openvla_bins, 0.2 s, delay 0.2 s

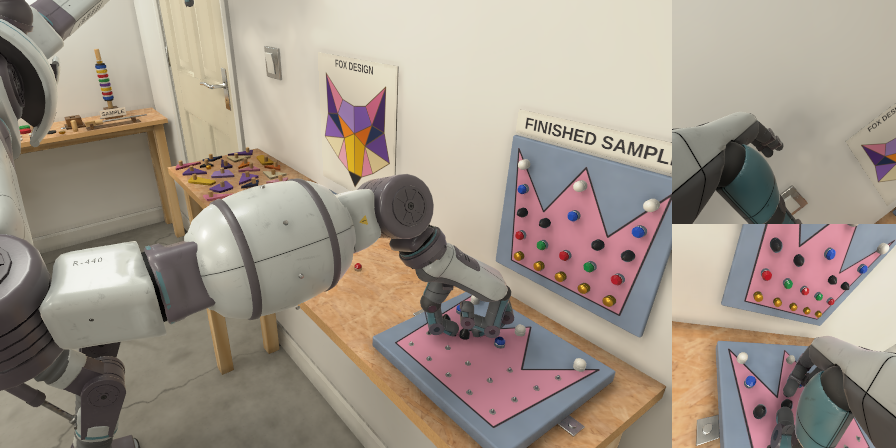R 195 170 717, 3 89 45, 99 3 -12, 7, tips 24 38 133, 26 77 135, 9 55 82. L -284 -560 1114, 33 73 59, -82 53 -20, 119, tips 22 14 152, 30 -130 154, 6 -130 154. Base. Camera 1346, -3 -89 -46

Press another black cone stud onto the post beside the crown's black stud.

128 121 123 128 128 128 0 128 129 128 129 126 128 128 128 128 128 128 128 128 128 128 255 128 128 128 128 128 128 128 128 128 128 128 128
